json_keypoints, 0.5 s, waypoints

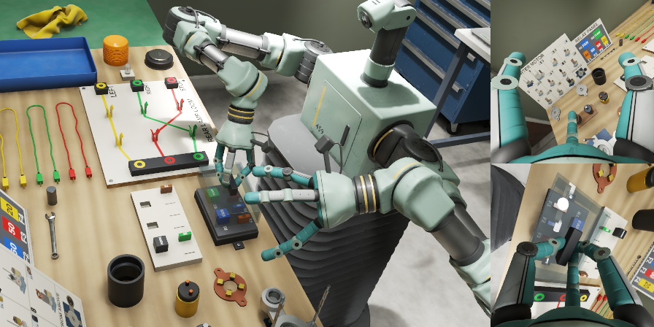R 392 22 121, 21 33 -92, 97 -18 16, 7, tips 0 -20 146, 4 5 146, -5 5 146. L 510 320 368, 84 -42 -35, -43 -90 6, 142, tips 0 82 147, 71 -41 147, -71 -41 147. Base. Camera 886 800 971, -43 -63 -65, -88 44 16
{"right": {"points": [366.8, -18.5, 231.3, 379.0, 24.0, 118.9, 405.0, 19.3, 123.1], "thumb": [0.0, -20.0, 145.8], "index": [4.1, 5.3, 146.3], "middle": [-5.5, 5.0, 146.0]}, "left": {"points": [410.1, 370.8, 409.4, 475.3, 246.9, 372.2, 545.5, 392.7, 362.9], "thumb": [0.0, 82.0, 146.6], "index": [71.1, -41.0, 146.5], "middle": [-71.1, -41.1, 146.5]}, "base": [0.0, 0.0, 0.000]}

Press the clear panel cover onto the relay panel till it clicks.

{"right": {"points": [365.8, -18.3, 215.9, 357.1, 27.7, 100.2, 423.6, 15.9, 110.7], "thumb": [0.0, 16.8, 119.9], "index": [-35.7, -20.6, 96.5], "middle": [33.4, -19.8, 98.1]}, "left": {"points": [410.4, 370.4, 409.6, 475.5, 246.7, 372.2, 545.7, 392.5, 363.1]}, "base": [0.0, 0.1, 0.000]}
